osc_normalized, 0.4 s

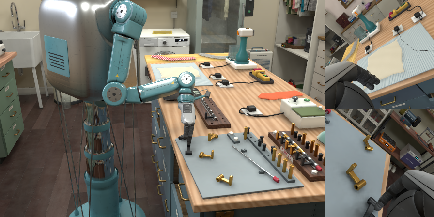R 56 -521 52, 0 0 -100, -78 -62 0, 12, tips 15 28 124, 15 66 126, 7 44 74. L 479 324 221, 0 0 -100, -97 26 0, 96, tips 15 12 123, 21 -106 124, 4 -106 125. Base. Camera -827 -1228 632, 67 64 -37, 69 -72 0

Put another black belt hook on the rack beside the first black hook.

[-0.001, -0.001, -0.071, 0.002, 0.003, -0.015, 0.76, 0.000, 0.007, -0.005, 0.000, -0.007, 0.000, 0.000, 0.000, 0.000, 0.000, 0.000, 0.000, 0.000, 0.000, 0.000, -1.00, 0.000, 0.000, 0.000, 0.000, 0.000, 0.000, 0.000, 0.000, 0.000, 0.000, 0.000, 0.000]
